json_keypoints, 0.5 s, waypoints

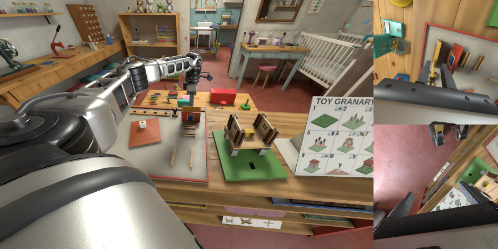R 343 -212 385, 0 0 -100, 0 100 0, 110. L 546 439 104, -1 0 -100, -79 -61 0, 26. Base. Head 43 43. Camera 100 57 481, 53 50 -68, 69 -73 0
{"right": {"points": [343.2, -211.8, 505.1, 343.3, -276.8, 385.0, 343.3, -146.8, 385.1]}, "left": {"points": [546.6, 438.8, 223.9, 527.7, 425.2, 103.9, 564.2, 453.2, 103.9]}, "base": [0.0, 0.0, 0.000], "head": [0.756, 0.750]}

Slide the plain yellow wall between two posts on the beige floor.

{"left": {"points": [545.6, 439.1, 178.4, 527.9, 424.8, 58.4, 564.1, 453.3, 58.5]}, "base": [-0.1, -0.1, 0.000], "head": [0.755, 0.750]}
